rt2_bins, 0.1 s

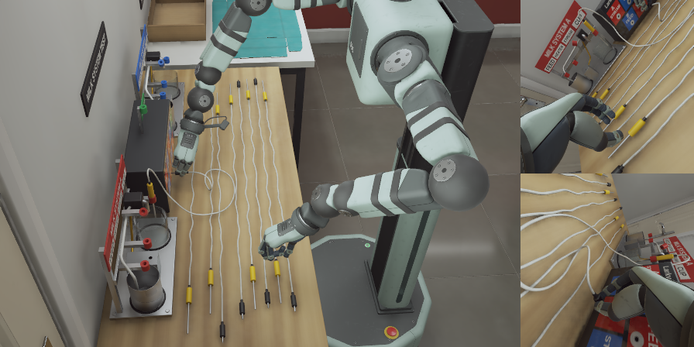R 566 25 44, 33 -6 -94, 14 99 -1, 0, tips 11 28 104, 14 46 106, 6 37 56, -9 32 49. L 335 347 75, -1 1 -100, -100 1 1, 21, tips 13 -22 104, 20 -57 105, 5 -56 105, -9 -33 55. Base. Camera 437 1113 1039, -6 -73 -68, -100 7 1

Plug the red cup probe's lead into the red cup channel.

0 128 128 128 128 128 128 255 128 128 128 128 128 128 128 128 128 128 128 128 128 128 128 128 128 128 185 128 128 128 128 128 128 128 128 128 128 128 128 128 128 128
